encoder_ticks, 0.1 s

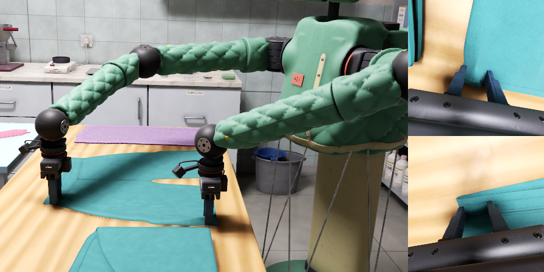R joints 90 15 -107 53 100 -75 67, 1023 -81 815, 0 0 -100, -50 -87 0, 41. L joints 105 46 -124 111 91 -64 32, 716 234 814, 0 0 -100, -50 -86 0, 35. Torso joints 614. Base. Camera 1383 1184 1375, -54 -79 -28, -83 55 4
3066,2216,829,2651,3185,1191,2810,41,3240,2575,633,3314,3081,1318,2408,35,614,0,0,2048

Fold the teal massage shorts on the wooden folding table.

3065,2220,829,2654,3183,1192,2809,31,3238,2574,633,3316,3079,1320,2411,30,614,0,0,2048
